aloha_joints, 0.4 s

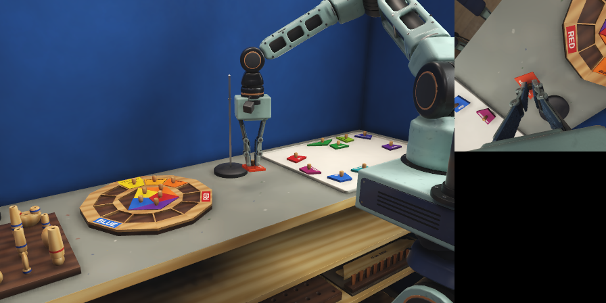R joints 29 54 63 104 -56 60 84, 502 121 93, -1 0 -100, 46 89 -1, 12. Torso joints 360. Base. Camera -358 744 448, 81 -51 -30, -53 -85 -2
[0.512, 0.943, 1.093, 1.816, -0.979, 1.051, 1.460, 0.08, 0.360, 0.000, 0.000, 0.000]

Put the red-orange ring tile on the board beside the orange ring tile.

[0.213, 1.074, 1.064, 1.510, -0.992, 1.163, 1.422, 0.00, 0.360, 0.000, 0.000, 0.000]
